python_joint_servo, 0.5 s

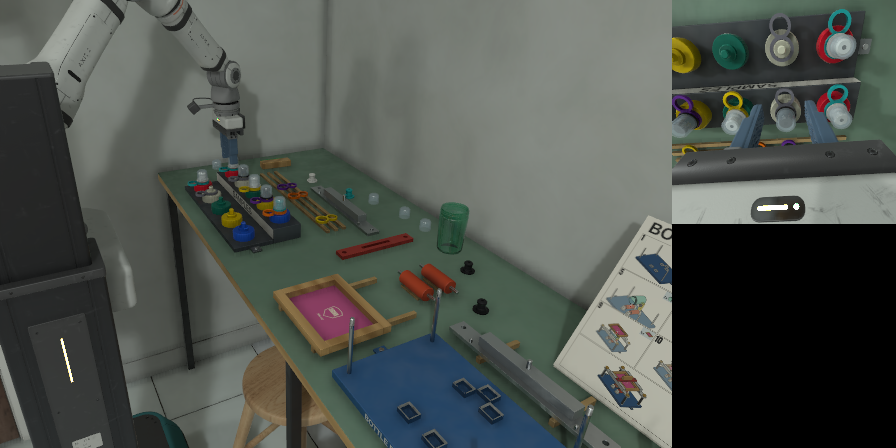R joints 59 38 97 0 44 -149, 352 -482 131, 0 -1 -100, 100 1 0, 48. Torso joints 527. Base. Camera -986 -26 631, 76 -46 -45, -50 -86 3
arm.servo_j([1.024, 0.662, 1.699, -0.008, 0.776, -2.604])
arm.gripper.move(0.048)
torso.move(0.527)
base.move(0.000, 0.000, 0.000)

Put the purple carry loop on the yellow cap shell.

arm.servo_j([1.125, 0.975, 1.204, -0.006, 0.959, -2.699])
